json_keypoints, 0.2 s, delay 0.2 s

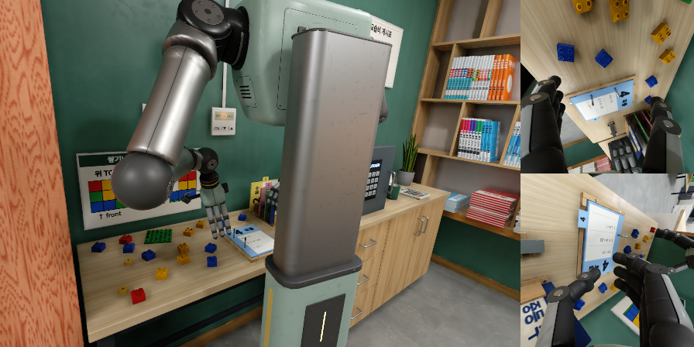R 318 -136 134, -23 69 -69, -36 60 72, 19, tips 0 -19 145, 23 17 146, 0 17 147, -23 17 147. L 256 132 139, 24 -25 -94, 96 -6 27, 126, tips 0 76 145, 23 -74 147, 0 -74 147, -23 -74 147. Base. Camera -562 388 534, 86 -43 -26, -43 -90 7
{"right": {"points": [345.4, -218.8, 216.3, 324.6, -147.4, 120.1, 310.8, -124.4, 148.0], "thumb": [0.0, -19.1, 145.0], "index": [23.0, 16.8, 146.3], "middle": [0.0, 17.3, 147.2], "ring": [-23.0, 16.9, 147.0]}, "left": {"points": [227.0, 161.0, 251.1, 326.6, 127.4, 157.9, 186.0, 135.7, 119.1], "thumb": [0.0, 75.7, 144.9], "index": [23.0, -74.1, 146.5], "middle": [0.0, -74.1, 146.5], "ring": [-23.0, -74.1, 146.5]}, "base": [0.0, 0.0, 0.000]}

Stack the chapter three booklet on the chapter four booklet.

{"right": {"points": [390.7, -227.2, 288.1, 368.9, -177.4, 179.4, 342.7, -157.7, 200.6], "thumb": [0.0, -19.2, 145.0], "index": [23.0, 16.8, 146.8], "middle": [0.0, 17.4, 147.1], "ring": [-23.0, 17.0, 147.0]}, "left": {"points": [226.7, 161.1, 251.2, 326.4, 127.5, 158.0, 185.7, 135.8, 119.2]}, "base": [-0.2, -0.2, 0.000]}
